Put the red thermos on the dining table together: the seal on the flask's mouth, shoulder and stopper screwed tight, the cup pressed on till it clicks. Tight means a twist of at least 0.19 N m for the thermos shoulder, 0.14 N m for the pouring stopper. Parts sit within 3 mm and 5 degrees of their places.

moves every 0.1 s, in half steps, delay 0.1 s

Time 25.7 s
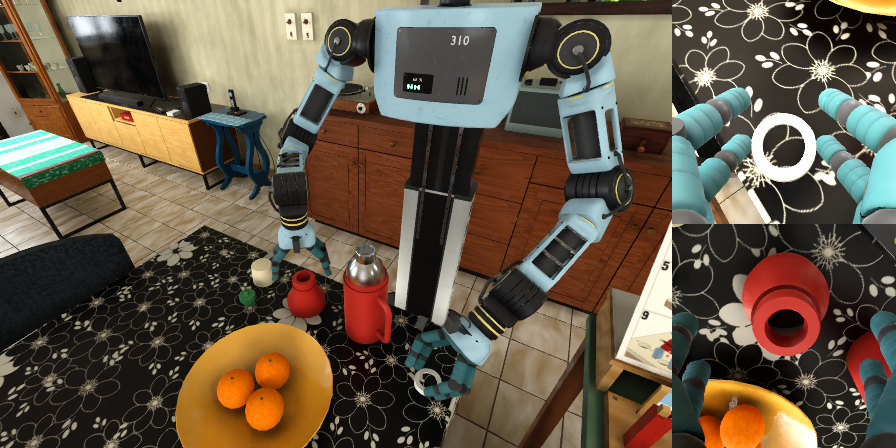C535 R473636399500600500600500509111t519437631i519563631m481563631r481437631e469584475 L534643333430566473464500593043t519530631i519470631m481469632r481531631e630587396

L475338546500530500500
L467346561501532502500
L459354577501534502500e499480464
L449370593501534502500e483490470
L441384608500534500500e466498474
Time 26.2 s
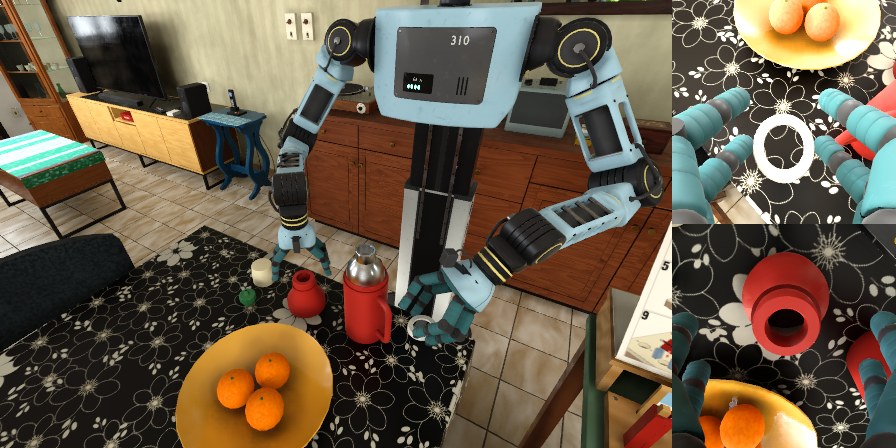C535 R473636398500600500600500509111t519437631i519563631m481563631r481437631e469584475 L529613342426566486482500598043t519530631i519470631m481470631r481530631e635582389

L434406621500532500500
L428426631500530500500
L428450633501526502500
L430470627501522502500
L445496604501518502500
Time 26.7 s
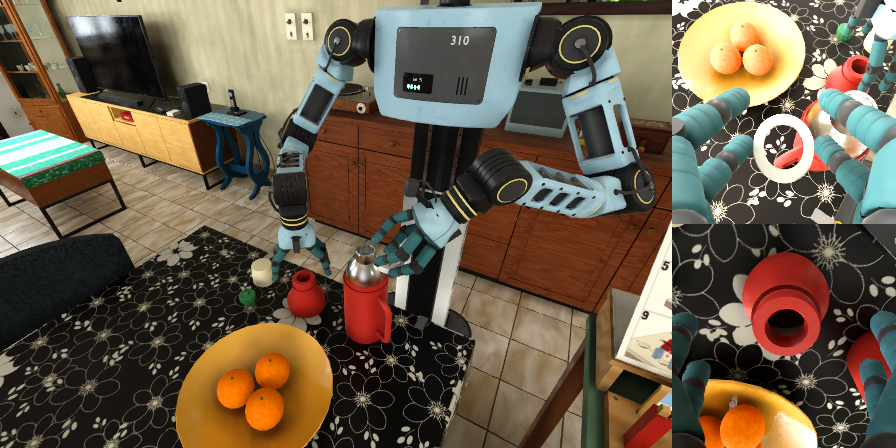C535 R473636399500600500600500509111t519437631i519563631m481563631r481437631e469584475 L518596362425566500500501600043t519530631i519470631m481470631r481530631e627582386

L459512577e464518519
L478518546e480514516
Lr500498500e489510512
L499506511500502500500
L501500504
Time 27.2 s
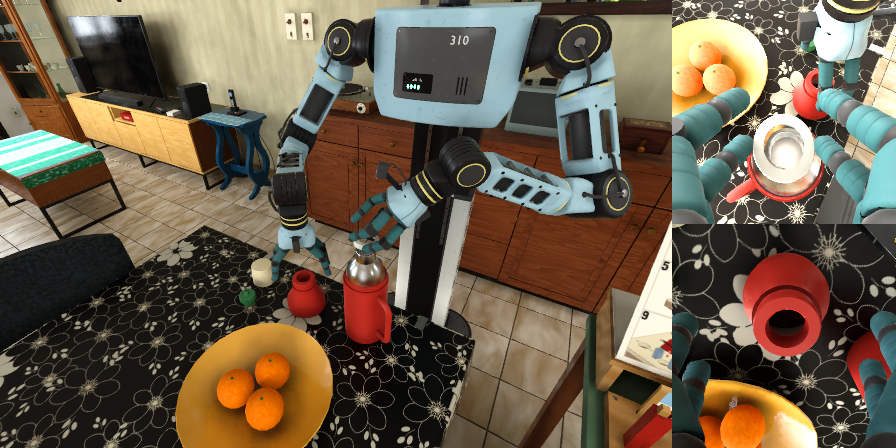C535 R473637399500600500600500509111t519437631i519563631m481563631r481437631e469584475 L508596379425566507509500600043t519530631i519470631m481470631r481530631e621586388

hold
Lr500497500
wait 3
L503500500
hold
hold
L503512503
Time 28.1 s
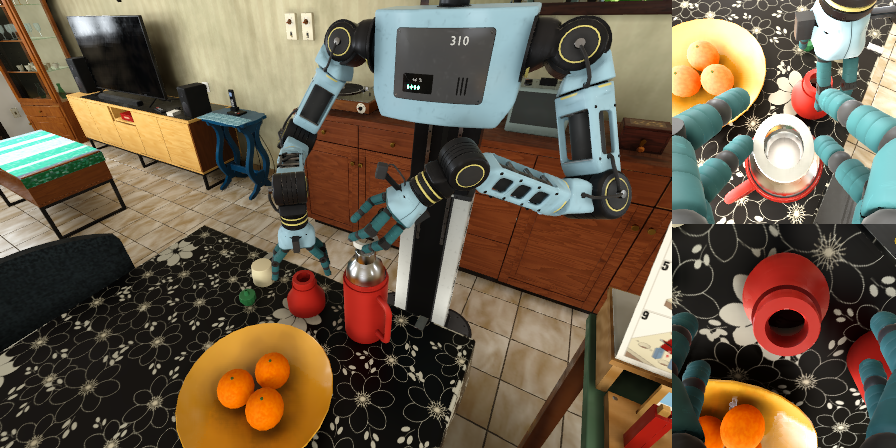C535 R473636399500600500600500509111t519437631i519563631m481563631r481437631e469584475 L508596379425566507510500599043t519530631i519470631m481470631r481530631e620586388

L503522503
L503530503
L501530502
L501528502m500502500
L501524502
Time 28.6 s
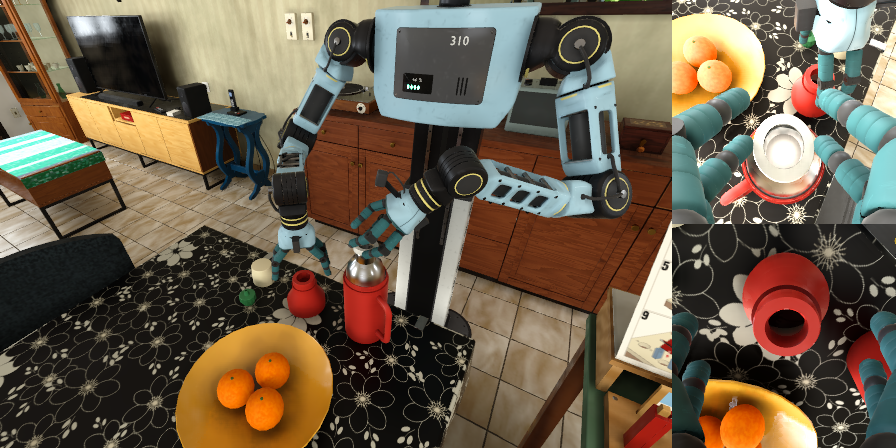C535 R473636399500600500600500509111t519437631i519563631m481563631r481437631e469584475 L508601379425566507510500599043t519530631i519470631m481470631r481530631e621586389

L503516503
hold
L501506502r500497499
hold
Lm500504499
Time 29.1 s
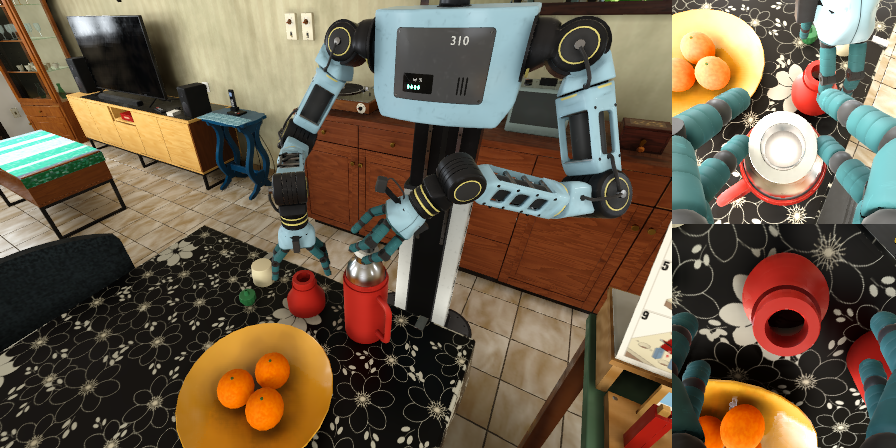C535 R473636399500600500600500509111t519437631i519563631m481563631r481437631e469584475 L508603379425566507510500600043t519530631i519470631m481469631r481531631e622586390

Lm500505499
R501502502t500505500i500493500m500494500r500506500 Lt500506500i500493500m500498499r500503500
R503518503t500511500i500487500m500488500r500512500 Lt500518500i500481500m500484500r500517500
R503536503t500511500i500487500m500489500r500512500 Lt500529500i500471500m500468499r500533499
R505552503t500510500i500488500m500489500r500512500 L501498502t500526501i500472500m500470500r500530500
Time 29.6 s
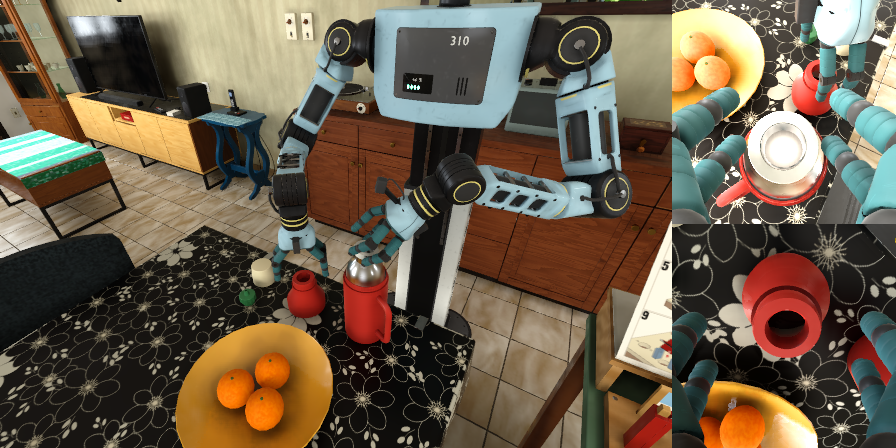C535 R473638399500600500600500509094t519445632i519555631m481555632r481445631e469584475 L508603379425566507510500600066t519542631i519459632m481460631r481540632e622586390

R505558503t500510500i500495500m500489500r500510500 L504492502t500516500i500480499m500479499r500521499
R505558503t500503500i500495500m500496500r500505500 L507470502501500502500t500509499r500509499
R503552503t500503500i500495500m500496500r500504500 L514454504501496504500t500504499m500497500
R503538503m500497500r500504500 L540484511501490514500e553502534
Rt500510499i500484499m500484499r500516499 L566536518500482526500
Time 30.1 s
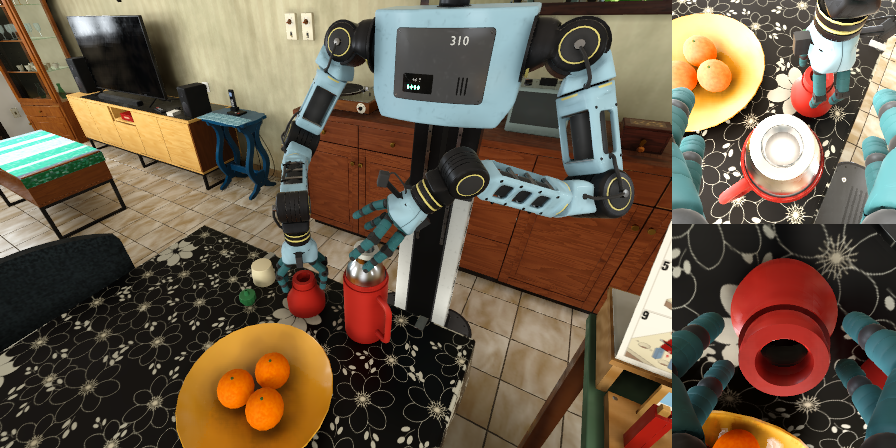C535 R473649399500600500600500509075t519454632i519545631m481545631r481456631e471586475 L509599379424565507509500600112t519566631i519434631m481434631r481566631e622586390

Rt500502500i500494500m500496500r500505500 L583588525500472538500
Ri500502500m500502500r500497500 L587618527498466548500
Rt500497500m500506500 L578636526496462552500
L569646524495462553500
L558648520491464549500
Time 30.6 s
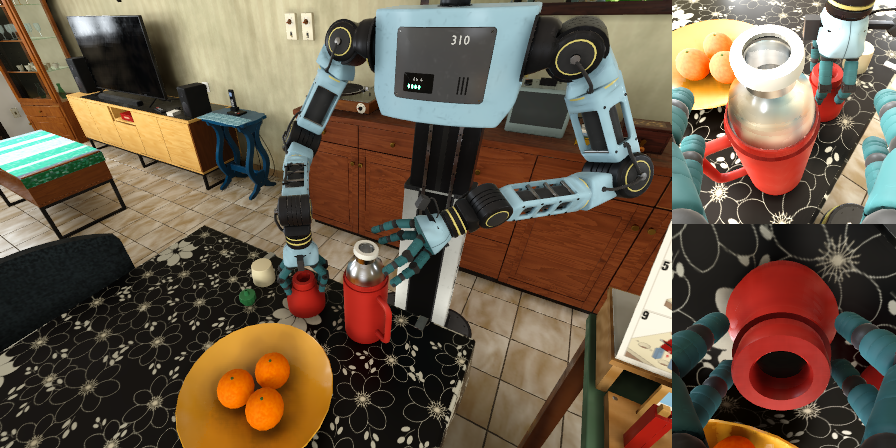C535 R474650399500600500600500509068t519457631i519541631m481542631r481459631e472586475 L522616383410542492491500600112t519566631i519434631m481434631r481566631e643585407

L548642515490466542500
Rr500499500 L540622511491474530500
L529594510494482521500
L518560509494490512500
hold
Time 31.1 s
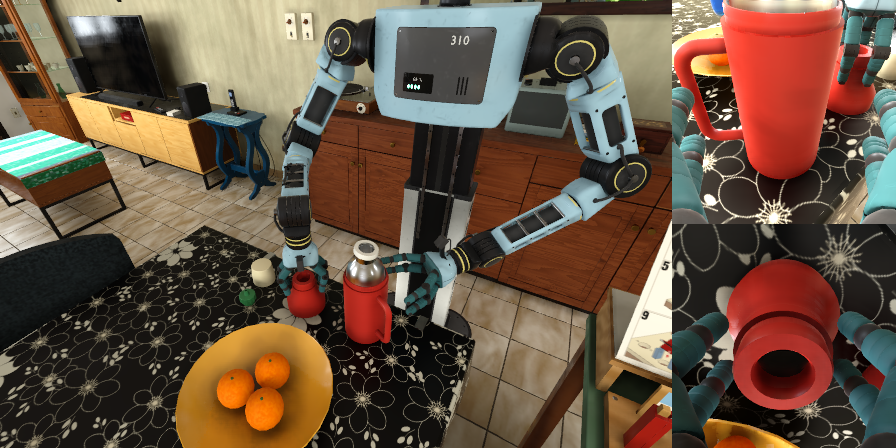C535 R473650399500600500600500509070t519457631i519542631m481543631r481457631e472586475 L530639385406519473473500596112t519566631i519434631m481434631r481566631e644585410

hold
hold
hold
hold
L496468498503504495500t500494500i500506500m500506500r500494500
L487432497504508489500t500488500i500512500m500512500r500487500
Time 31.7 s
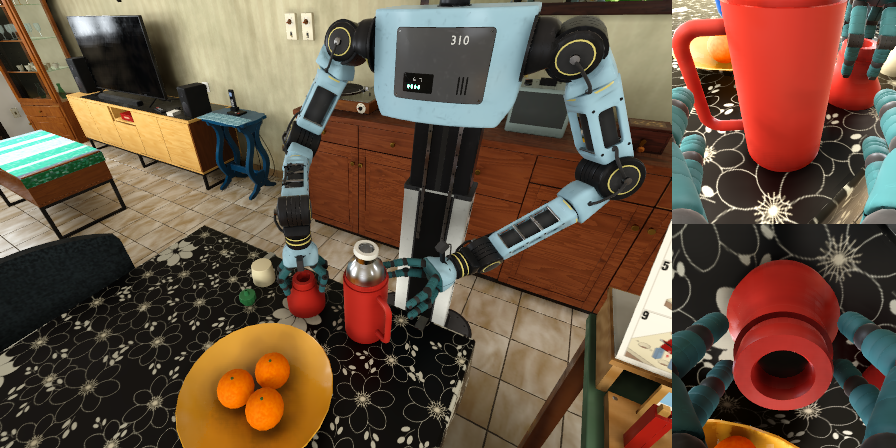C535 R473650399500600500600500509070t519457631i519542631m481543631r481457631e472586475 L530642385406517472471501596112t519566631i519434631m481434631r481566631e642586410

L478390495507516477500t500488500i500512500r500488500
L468360495508524468500t500489500i500511500m500510500r500489500
L457342491507532461500t500488500i500511500m500510500r500489500e500504518
L447336489506538454500t500488500i500511500m500511500r500488500
L438340484504538451500t500489500i500511500m500510500r500489500
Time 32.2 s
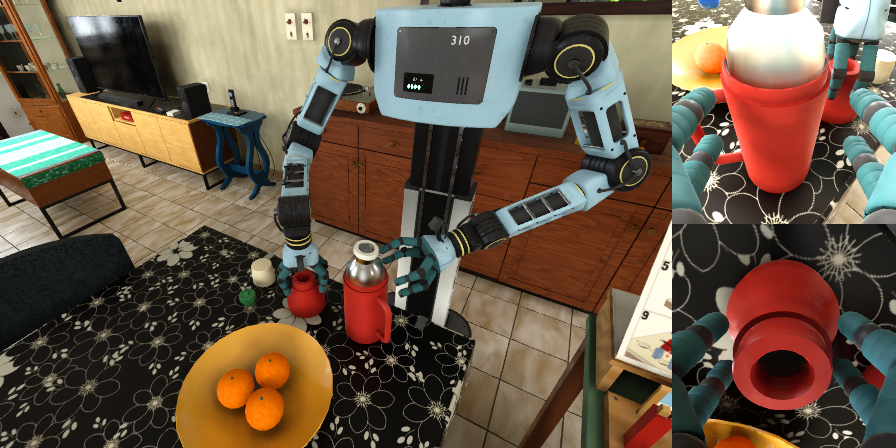C535 R473650399500600500600500509070t519457631i519542631m481543631r481457631e472586475 L525623384407532483482499598082t519548631i519450631m481449632r481550631e647584414

L427348480502536449500t500489500i500511500m500510500r500489500
L418362479499532454500t500488500i500511500m500510500r500488500
L415384481498526460500t500488500i500512500m500511500r500488500e334502382
L429432488497520471500t500488500i500512500m500511500r500488500
L451480494498514481500t500487500i500512500m500512500r500488500
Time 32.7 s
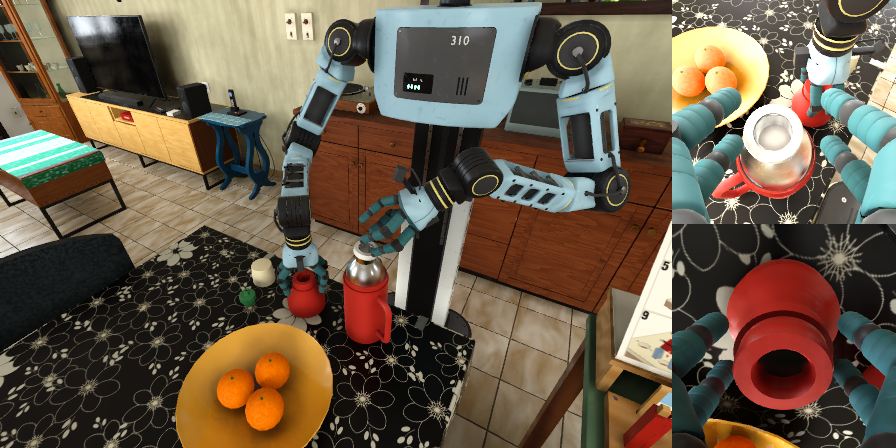C535 R473650399500600500600500509070t519457631i519542631m481543631r481457631e472586475 L511596381419559503504500600047t519530631i519466631m481464632r481533631e626589397

L473506499t500489500i500513500m500513500r500487500
Lt500494500i500512500m500514500r500488500
Lt500497500i500506500m500507500r500494500
Li500504499m500507499r500496499
Lr500498500
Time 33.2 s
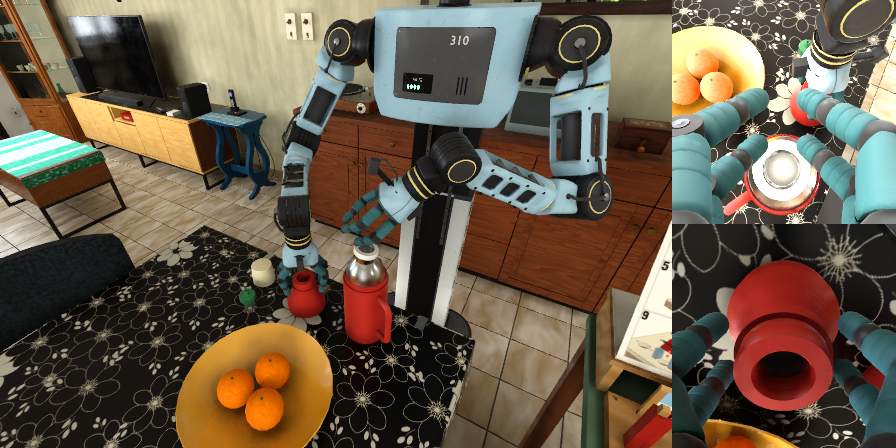C535 R473650399500600500600500509070t519457631i519542631m481543631r481457631e472586475 L505594380425566508510500599016t519516631i519483632m481481632r481517631e615588391

Li500502500
L501502502r500499500
L503510500
L502518499
L500524500
L500526500
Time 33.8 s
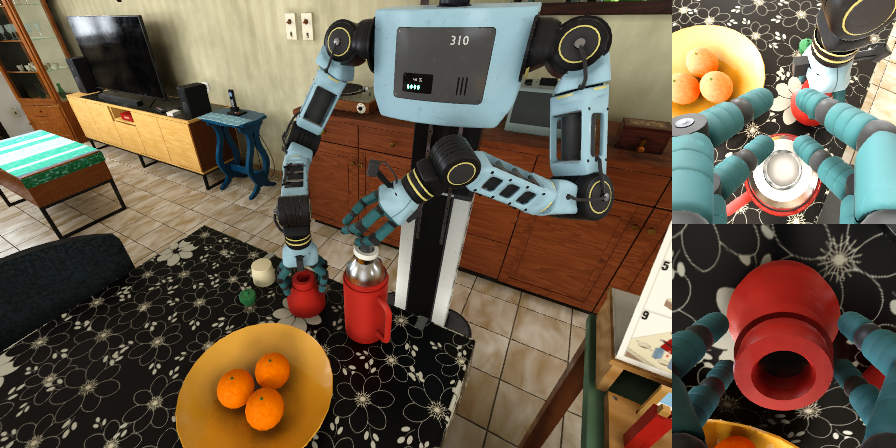C535 R473650399500600500600500509070t519457631i519542631m481543631r481457631e472586475 L505596380425566508510500599013t519515631i519485631m481485631r481515631e615588391

L498526501
L498522501
L500514503
hold
hold
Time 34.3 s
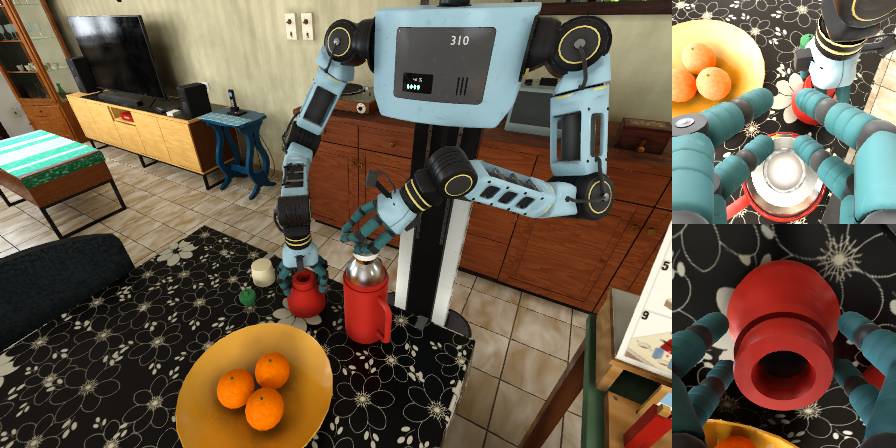C535 R473650399500600500600500509070t519457631i519542631m481543631r481457631e472586475 L504600379425565508510500599013t519515631i519485631m481485631r481515631e616588392

hold
hold
L510470502501498502500t500511500i500488500m500487500r500513500
L525446505501496504500t500523500i500476500m500472499r500529499e513500503
L565460514501488514500t500532500i500467500m500462499r500539498
R503498500 L604502523502480527500t500536499i500463499m500463499r500538499
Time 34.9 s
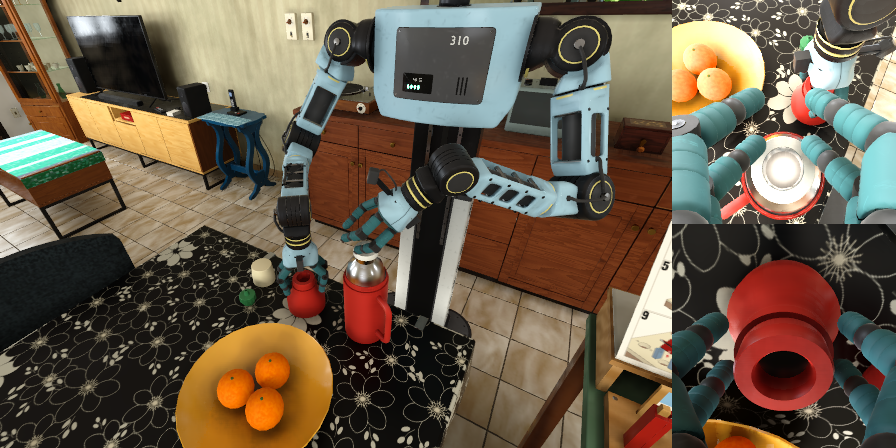C535 R473650399500600500600500509070t519457631i519542631m481543631r481457631e472586475 L505597380424565507510500600034t519526632i519475632m481474631r481526631e617588392

L619562529502474537500t500529499i500470499m500473500r500526500
L615606530498470545500i500480499m500484500r500516500
L591640526496466549500i500490499
L567662522493464552500
L548672515492462548500
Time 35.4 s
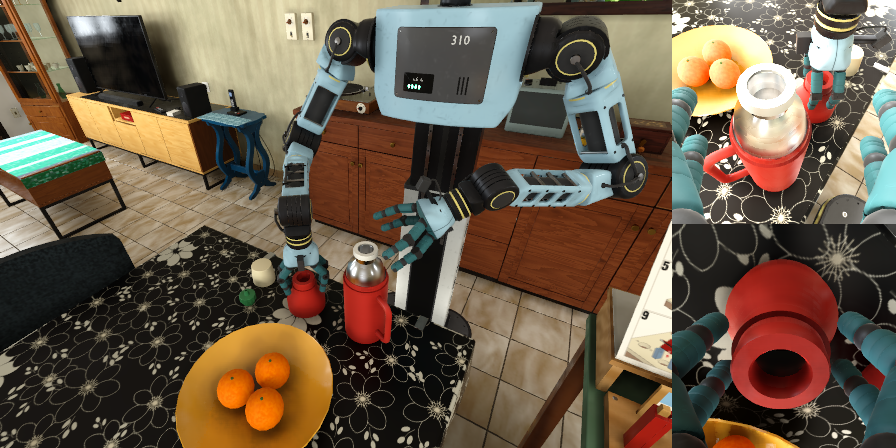C535 R474650399500600500600500509070t519457631i519542631m481543631r481457631e472586475 L522604383413549497496499600112t519565631i519436632m481436631r481565631e644585410

L538672508490464542500
L531652506491472533500
L524624504492480522500
L515580506494490512500
hold
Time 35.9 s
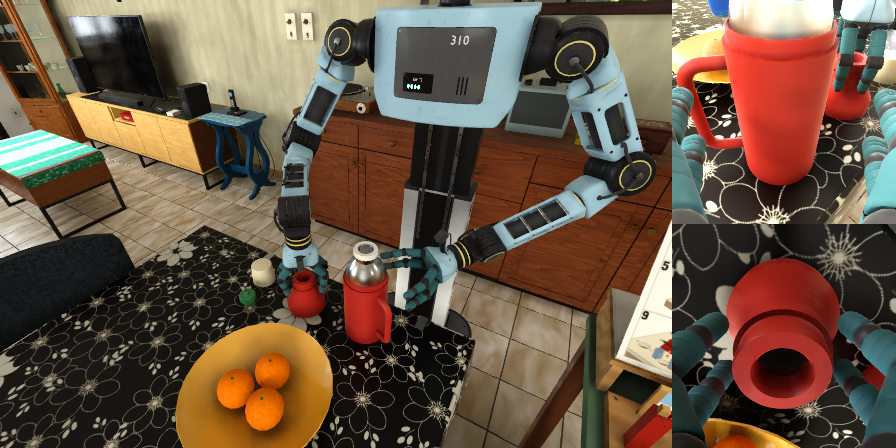C535 R473650399500600500600500509070t519457631i519542631m481543631r481457631e472586475 L529637385405520474473500596112t519566631i519434631m481434631r481566631e645584409

hold
hold
hold
hold
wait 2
Rt500511500i500488500m500489500r500512500 L478504492
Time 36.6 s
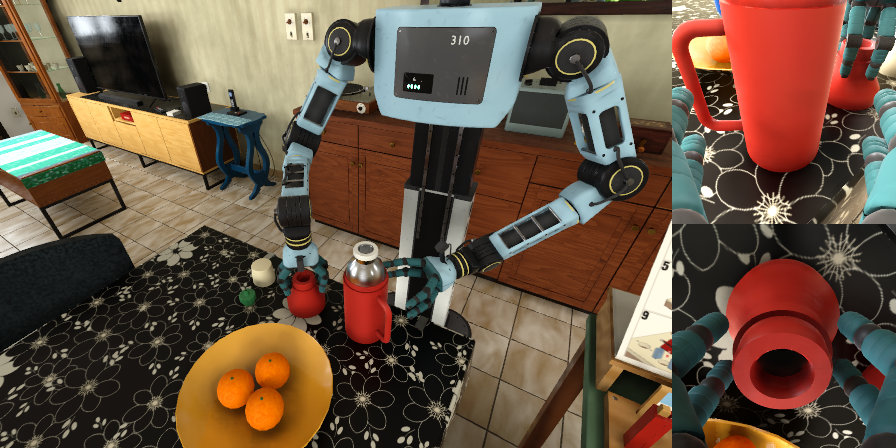C535 R473650399500600500600500509070t519457631i519542631m481543631r481457631e472586475 L530642385406518472472500596112t519566631i519434631m481434631r481566631e642586408

L455510485
Rt500511500i500488500m500489500r500512500 L434512479
Rt500504499i500494499m500493499r500506499 L427514477
Rt500514497i500478495m500479495r500521495 L430512480
Rt500524492i500463486m500464486r500536486 L438510484
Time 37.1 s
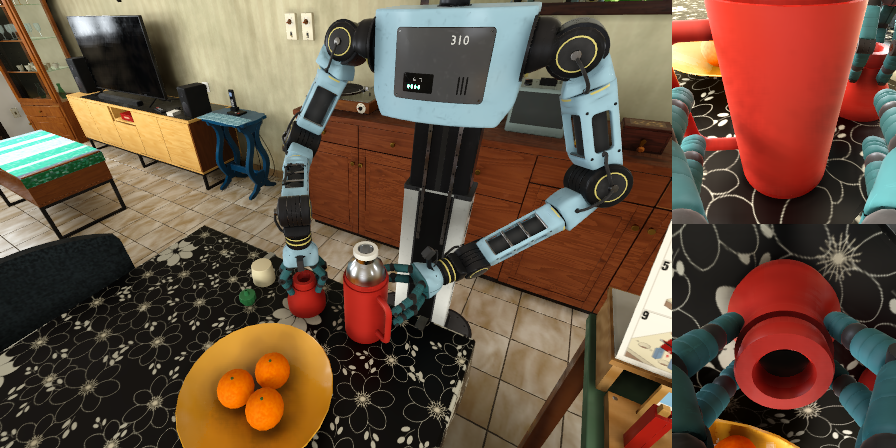C535 R473650399500600500600500509050t519467631i519533631m481532631r481468631e472586475 L521644382406517472472500596112t519566631i519434631m481434631r481566631e635589407

Rt500526491i500460483m500461484r500539484 L457506489
Rt500523493i500463485m500465486r500536486
Rt499521494i500466487m500467488r500533488
R501498502t499519495i500468489m500469489r500531489
Rt499518495i500469489m500470490r500530490 L500500500
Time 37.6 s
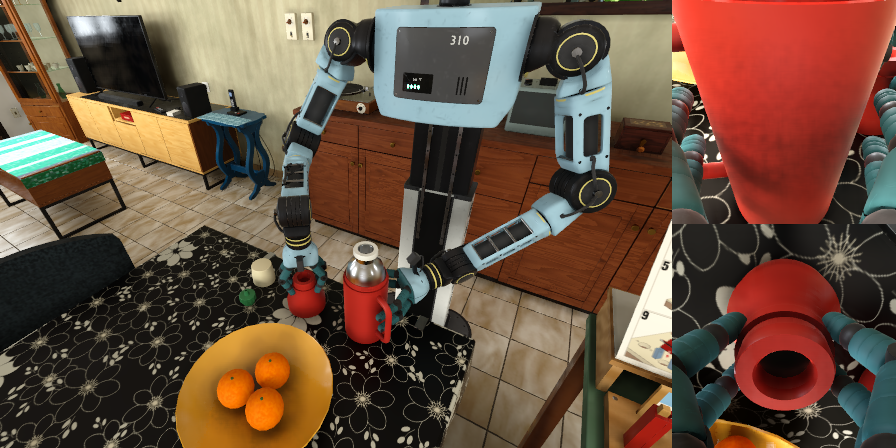C535 R473650399500600500600500509046t519469630i519532631m481531631r481469631e472586475 L514645380406517472472500596112t519566631i519434631m481434631r481566631e627591405

R501492502500498500500i500470490m500471491r500529491
R501462502500494500500t500518496r500528491
R503424500500486500500
R506380498500468500500
R509350495500450500500e460474486
R516332492500430500500
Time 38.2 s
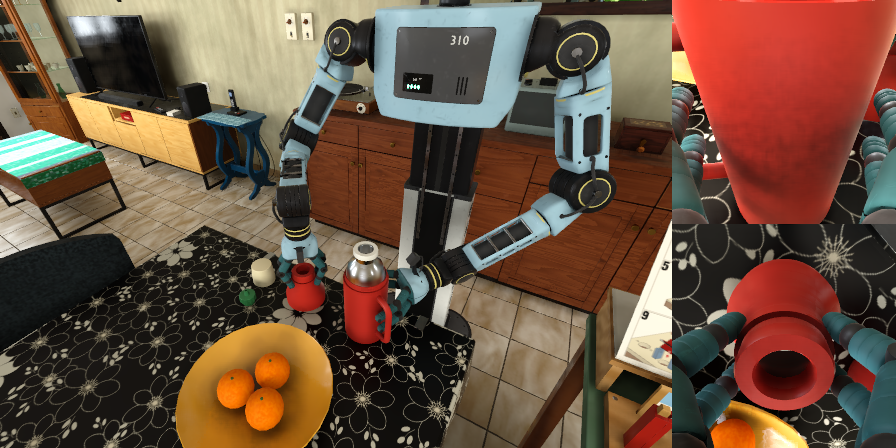C535 R474642399500600500599500515047t519469630i519532631m481531631r481469631e469584476 L513645380406518472472500596112t519566631i519434631m481434631r481566631e627591405

R522326489502416499500e437446458
R531324485502404499500e421418441
R539326481503398500500e412394427
R552332475503394500500e421380412
R567340468503394500500t499517496m500472491e439374397
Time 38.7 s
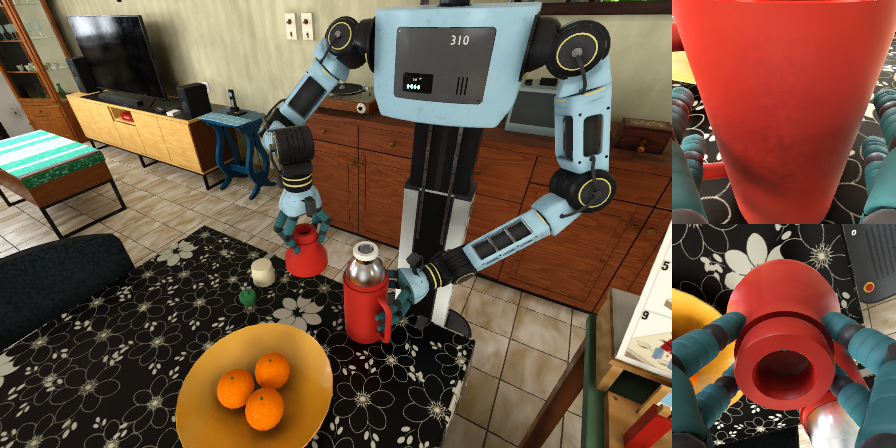C535 R478609396500600499578501563046t519469630i519532631m481531631r481469631e457573468 L513645380406518472472500596112t519566631i519434631m481434631r481566631e627591405

R591360457502396499500e465374384
R611386446502400499500e492374373
R630430435502410499500e518384370
R635474431502422499500e540398375
R613524442502442499500e545440406
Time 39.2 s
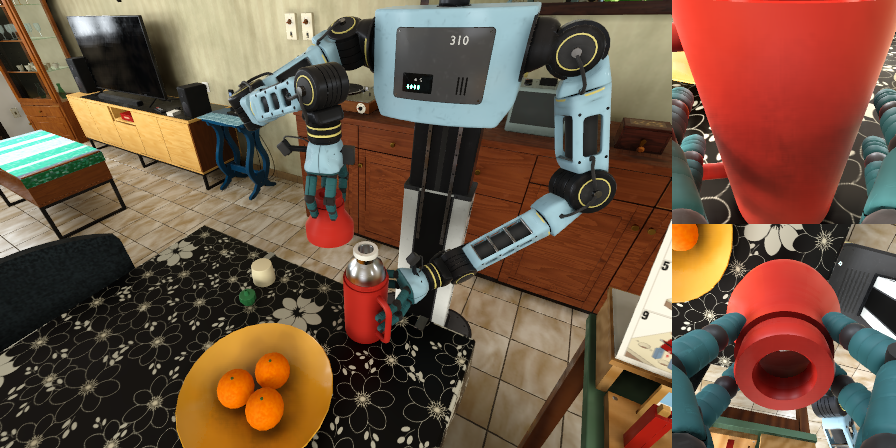C535 R492585388500600499527501596047t519469630i519531631m481531631r481469631e451550446 L513645380406518472472500596112t519566631i519434631m481434631r481566631e627591405

R578562460500460500500e539482443
R542582479499478498500
R519582492
R507560499
hold
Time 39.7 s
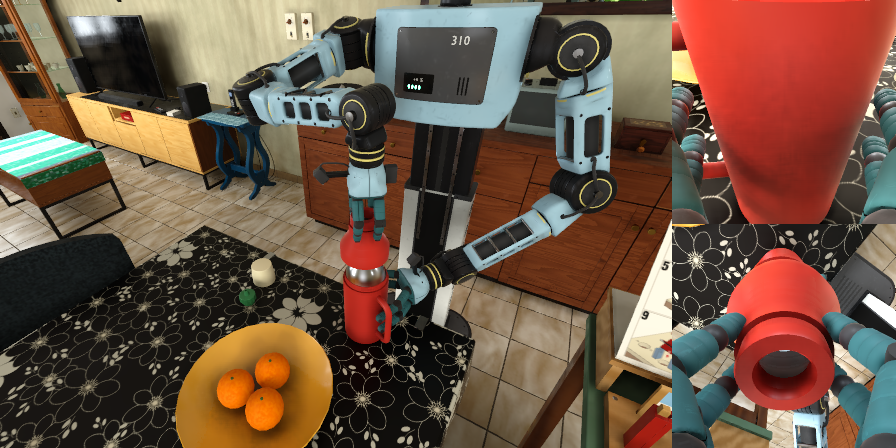C535 R510594379499600501494499600047t519469630i519531631m481531631r481469631e458545434 L514645380406518472472500596112t519566631i519434631m481434631r481566631e627591405

R501514502
hold
hold
hold
Lt500494500i500506500m500506500r500494500
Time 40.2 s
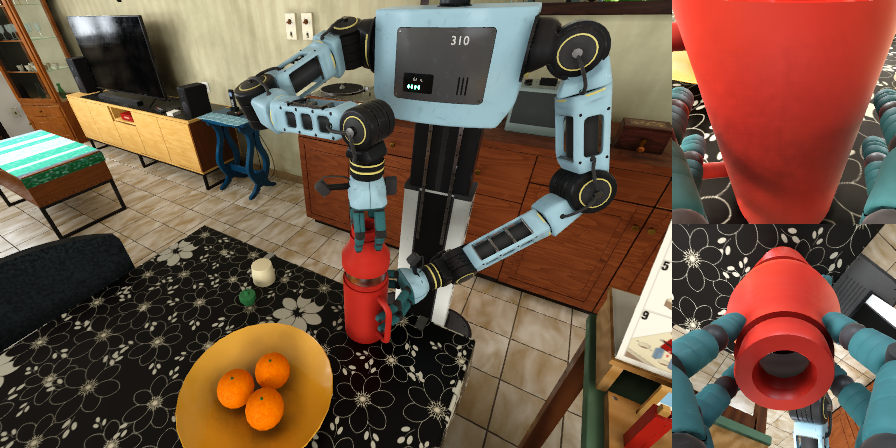C535 R510598379500600500493500600047t519469630i519531631m481531631r481469631e458547434 L514645380406518472472500596112t519566631i519434631m481434631r481566631e627591405

Lt500488500i500512500m500512500r500488500
Lt500489500i500512500r500488500
Lt500489500i500511500m500510500r500489500
Lt500499500i500503500m500503500r500497500
L501498502t500489501i500517502m500516502r500484502
Lt500477501i500536500m500536500r500465500
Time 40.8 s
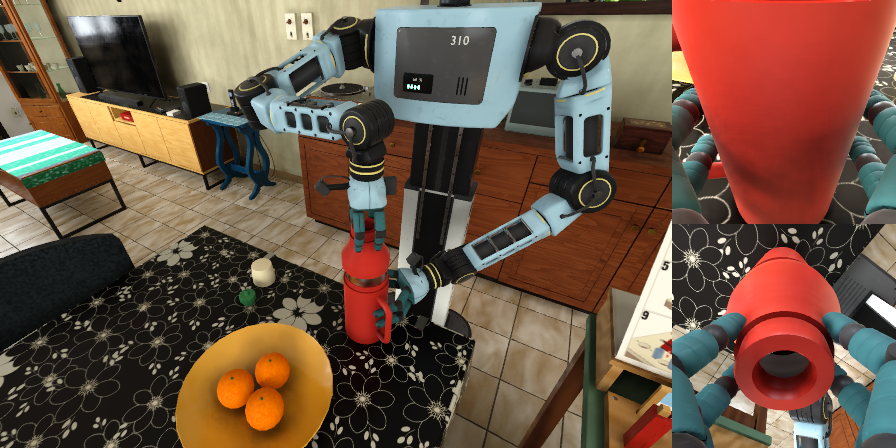C535 R510598379500600500493500600047t519469630i519531631m481531631r481469631e458547434 L514645380406518472472500596093t519554631i519445631m481445631r481554631e627591405

Lt500467499i500549495m500549495r500451495
Lm500548494
Li500548494
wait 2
R501510502500470500500
R504522502500442500500
R504532502500424500500
R504536502499424498500
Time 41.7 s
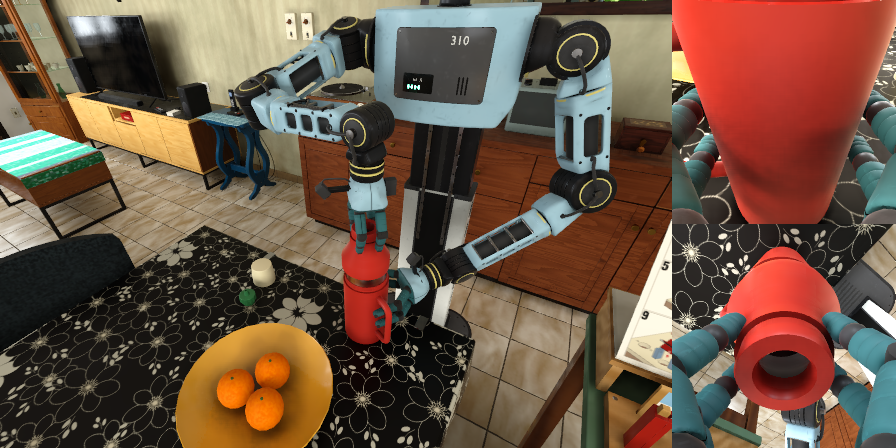C535 R510599379500600500487500599047t519469630i519531631m481531631r481469631e458547434 L514645380406518472472500596089t519552631i519447632m481447632r481553632e627591406

R501534502500444500500
R501530502499474498500
R501520502500530500500
R501512502498584501500
R503506503500624500500
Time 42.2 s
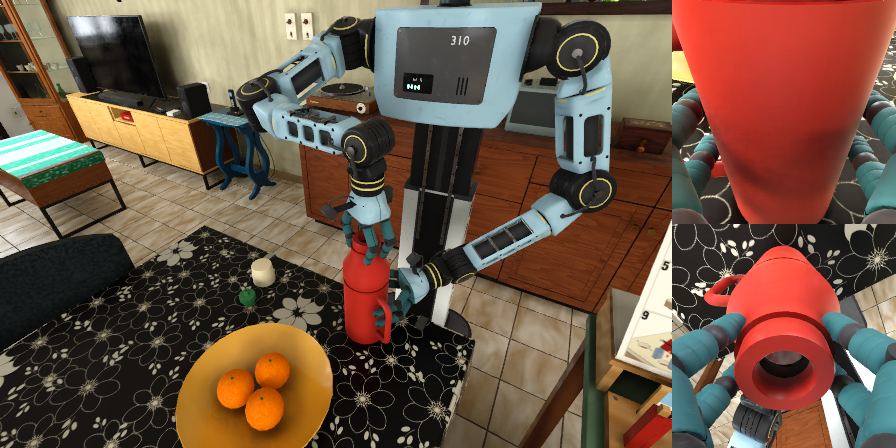C535 R511605379500600501451500587047t519469630i519531631m481531631r481469631e458549435 L514645380406518472472500596089t519552631i519447632m481447632r481553632e627591406

R503504503500644500500
R503504503500652500500
R501504502500654500500
R500504503501654502500e508524506
R501504504500654500500
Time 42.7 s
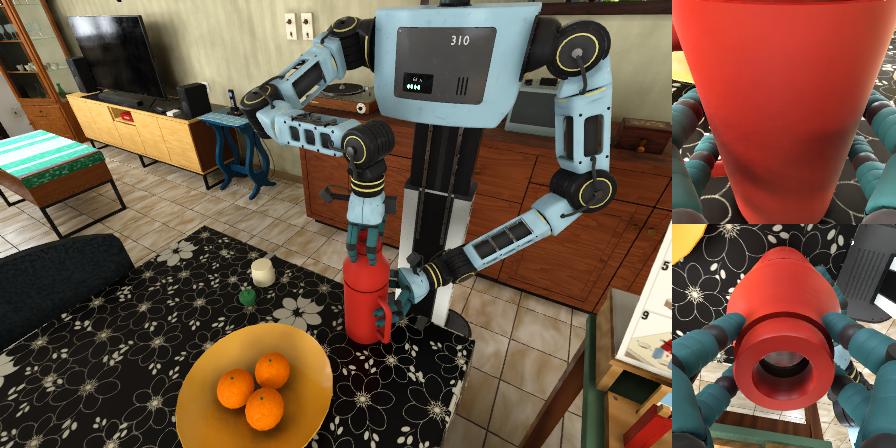C535 R511606379500600500539500592047t519469630i519531631m481531631r481469631e460553436 L514645380406518472472500596089t519553631i519447632m481447632r481553632e627591406

R501504504500654500500
R503504503500654500500
R503504503500654500500
R503504503502656499500
R501504502502656499500
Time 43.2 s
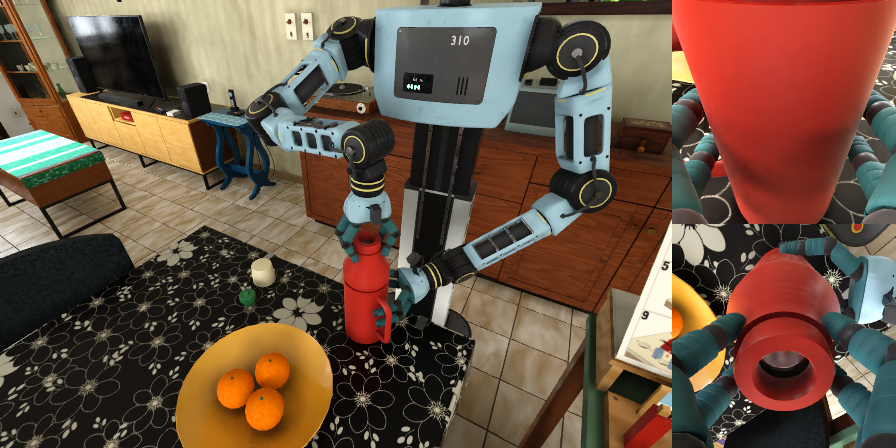C535 R511606379500600500597500526046t519469630i519531631m481531631r481469631e461558437 L514645380406518472472500596089t519553631i519447632m481447632r481553632e627591406

R500504503502656499500
R500504503500654500500
R503504503501654502500e519530508
R503504503501654502500e511516504
R503502503500654500500
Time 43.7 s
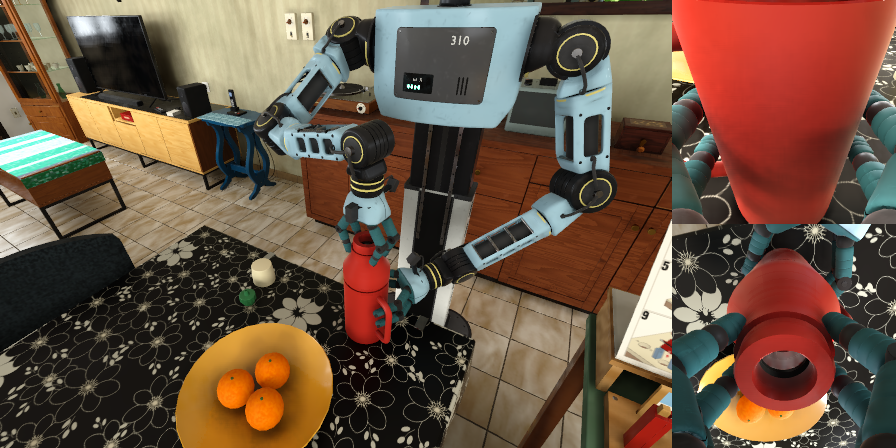C535 R511606379500600500566500425046t519469630i519531631m481531631r481469631e465565439 L514645380406518472472500596089t519552631i519447632m481447632r481553632e627591406

R503502503500654500500e501502502
R503502503500654500500
R501502502500656500500e499498498
R501502502502656499500e500500500
R501502502500656500500e496494498
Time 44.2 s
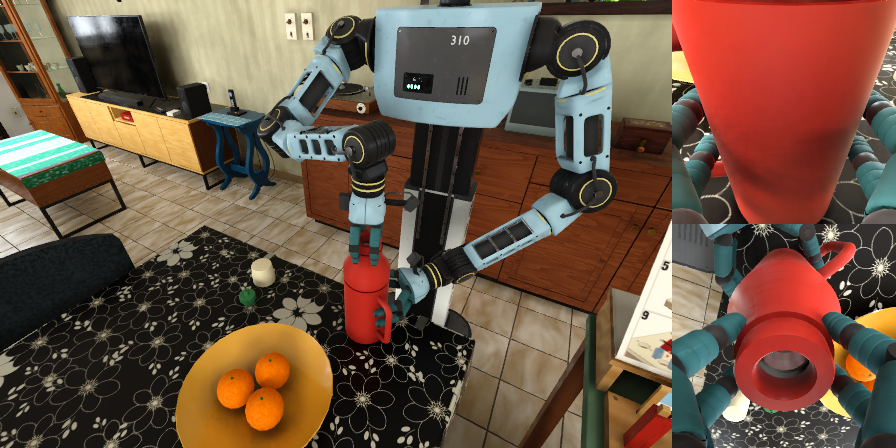C535 R511606379499600500471499404046t519469630i519531631m481531631r481469631e466566439 L514645380406518472472500596089t519552631i519447632m481447632r481553632e627591405

R500502503500654500500e500500500
R503502503500654500500e500500500
R503502503500654500500
R503502503500654500500e515518506
R503502503500648500500
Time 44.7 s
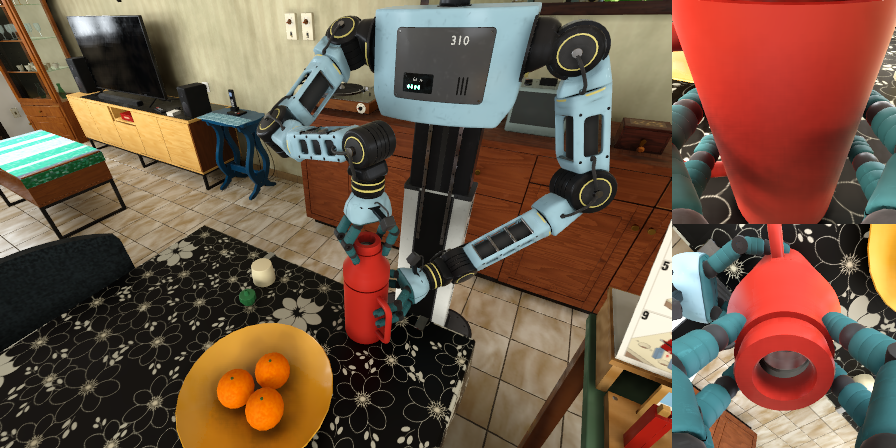C535 R511607379499600500403499474047t519469630i519531631m481531631r481469631e466566439 L514645380406518472472500596089t519552631i519447632m481447632r481553632e627591406

R503502503500610500500
R501502502500566500500
R501500502
hold
hold
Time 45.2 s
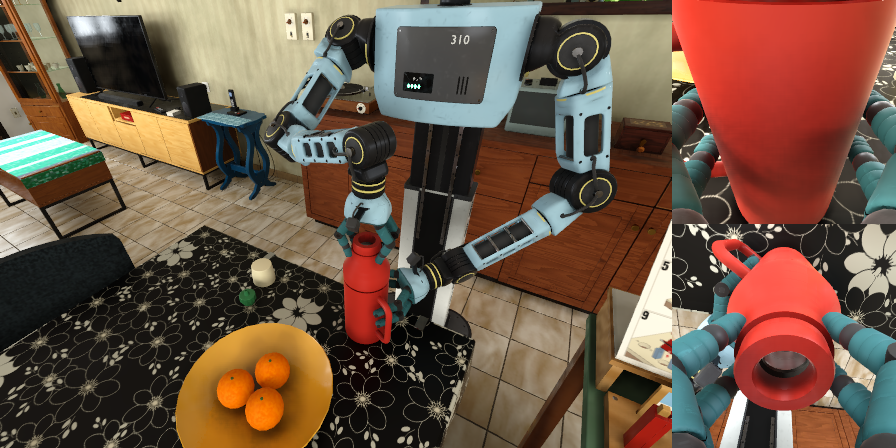C535 R511607379499600500408499539047t519469630i519531631m481531631r481469631e469570440 L514645380406518472472500596089t519552631i519447632m481447632r481553632e627591405

hold
Rt500513498i501477493m501478494r501522494
R501500504499500498500t500504500i500492499m500492499r500507499
R500502503499498498500t500499500i500501500m500501500r500499500
R500502503499490498500t500497500i500503500m500503500r500497500
R501502502500456500500t500496500i500505500m500505500r500496500
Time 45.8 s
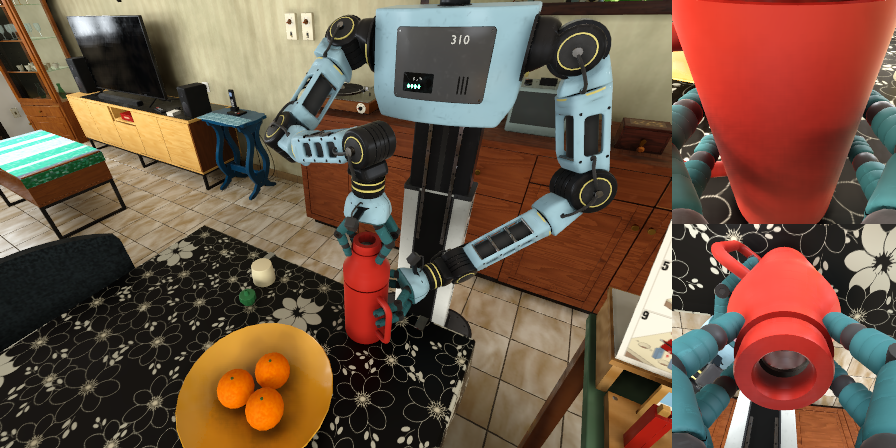C535 R511607379500600500409500540049t519468631i519533631m481532631r481468631e469570440 L514645380406518472472500596089t519552631i519447632m481447632r481553632e627591405

R501500502500416500500t500491500i500508500m500509500r500491500
R501498502500382500500i500508500
R501498502500362500500t499496500i500504500m500505500r500495500e473464489
R500498503500354500500m500501500
R500498503500352500500
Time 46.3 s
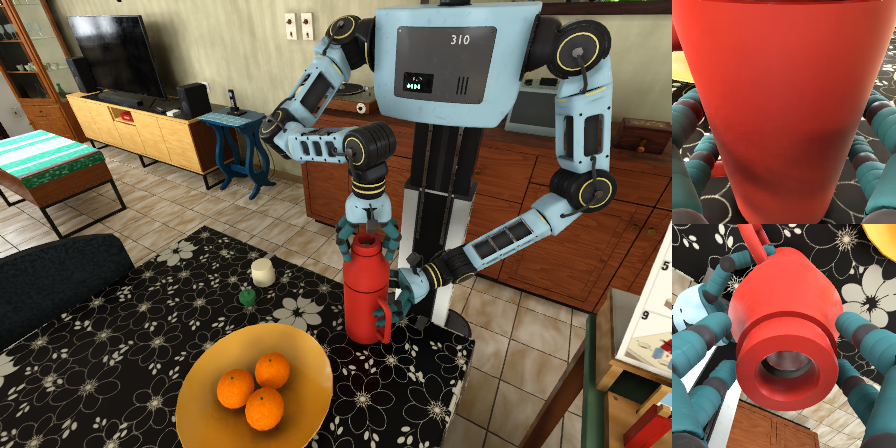C535 R511607379500600500401500489067t519459631i519541631m481541631r481459631e467566439 L514645380406518472472500596089t519552631i519447632m481447632r481553632e627591406

R500498503502352499500
R500500503502352499500
R501500502500352497500
R501500502499352498500e484468493
R501498502499352498500
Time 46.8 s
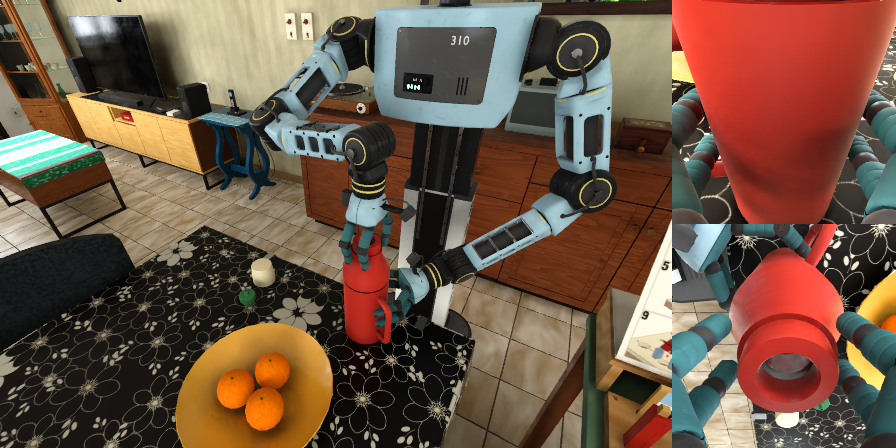C535 R511607379500600500454500411067t518459631i519541631m481541631r481459631e463560438 L514645380406518472472500596089t519552631i519447632m481447632r481553632e627591406

R498498501500352500500
R500498503500350500500
R500498503500350500500
R500498503500350500500
R501500502500352500500
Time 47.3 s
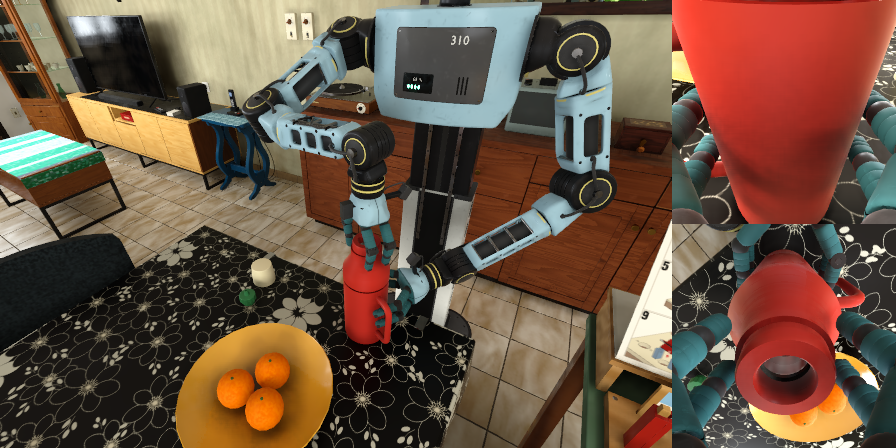C535 R511607379500600500549500413067t518459631i519541631m481541631r481459631e460555436 L514645380406518472472500596089t519552631i519447632m481447632r481553632e627591406

R501498502500352500500e492470491
R501500502500352500500
R501498502500352500500
R500498503500352500500
R500498503500352500500
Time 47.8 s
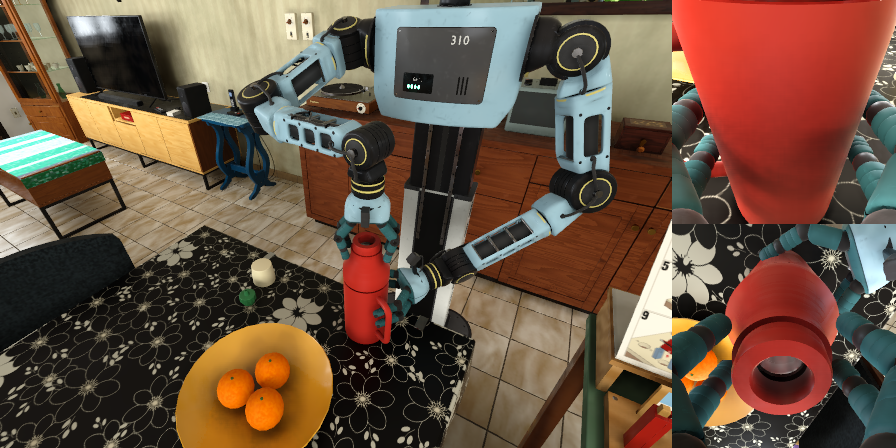C535 R511607379500600500599500483067t518459631i519541631m481541631r481459631e459550435 L514645380406518472472500596089t519552631i519447632m481447632r481553632e627591406

R500498503500350500500
R501500502500350500500
R501500502500350500500
R501498502500352500500e496474493
R500498503500352500500
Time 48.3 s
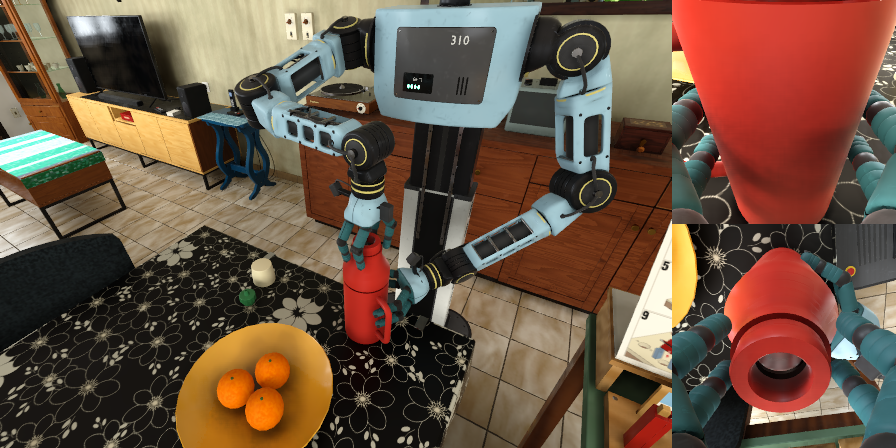C535 R511607379500600500561500580067t518459631i519541631m481541631r481459631e458546434 L514645380406518472472500596089t519552631i519447632m481447632r481553632e627591406

R501498502499352498500
R500498503499358498500
R501500502499394498500
hold
hold
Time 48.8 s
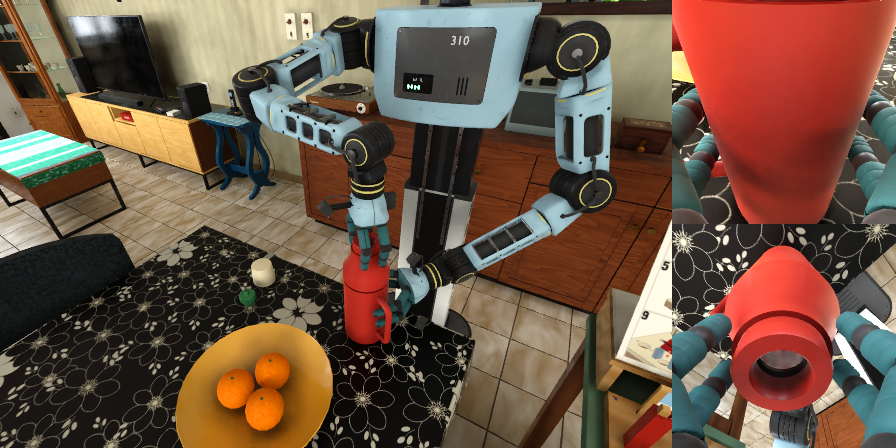C535 R511607379500600500471500596067t518459631i519541631m481541631r481459631e457542433 L514645380406518472472500596089t519552631i519447632m481447632r481553632e627591406

hold
R500498503
hold
Rt500507500i500494500m500494500r500506500
Rt500513500i500488500m500488500r500512500
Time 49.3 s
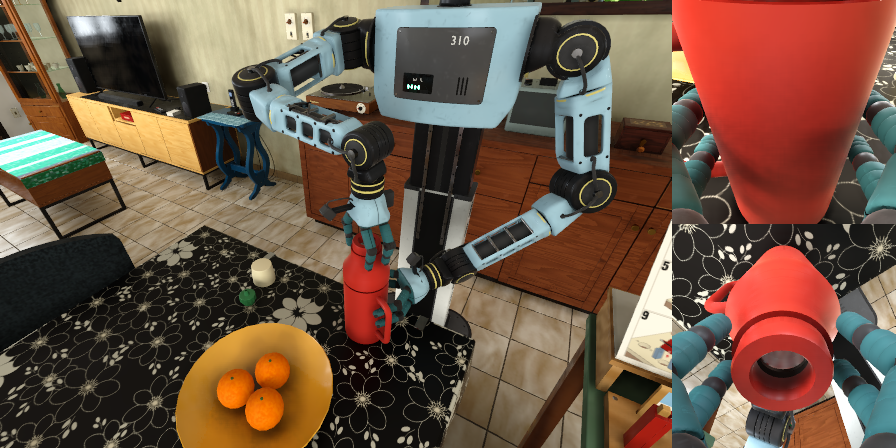C535 R511607379500600500461500592066t518459631i519541631m481541631r481459631e457542433 L514645380406518472472500596089t519552631i519447632m481447632r481553632e627591406

Rt500501500i500498500m500498500r500502500
Rt500507499i500487498m500488498r500513498
Rt500517496i500474493m500474493r500526493
Rt500529491i500458483m500459483r500541483
R501498502500506500500t500529491i500459483m500460483r500541483
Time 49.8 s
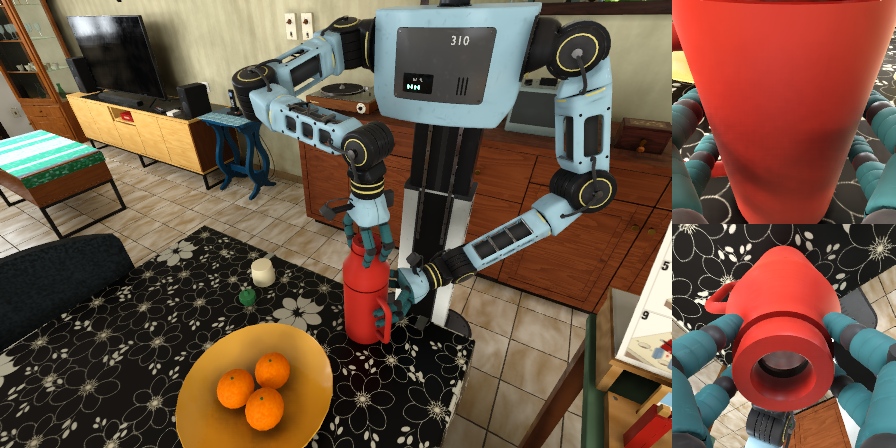C535 R511607379500600500461500592049t518467630i519532630m481530630r481469630e457542433 L514645380406518472472500596089t519552631i519447632m481447632r481553632e627591406

R501498502500544500500t500526492i500461484m500463485r500538485
R501498502500586500500t500524493i500463486m500465486r500535486
R501498502501622502500t500523494i500465488m500467488r500533488
R500498503501640502500t499522495i500467489m500469489r500531489e503514503
R501498504501646502500t499521495m500470490r500530490
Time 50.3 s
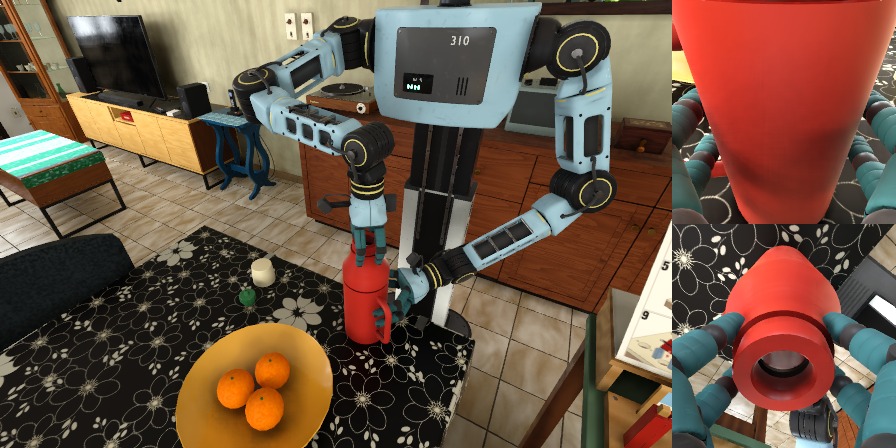C535 R511607378500600500503500600047t519469630i519532631m481530630r481470630e458544433 L514645380406518472472500596089t519552631i519447632m481447632r481553632e627591406

R501500504501650502500t499520495i500468490m500471490
R501500504500650500500i500469490r500529490
R500500503500650500500
R500500503500650500500e502518506
R500500503501650502500t500519495m500472491r500528491
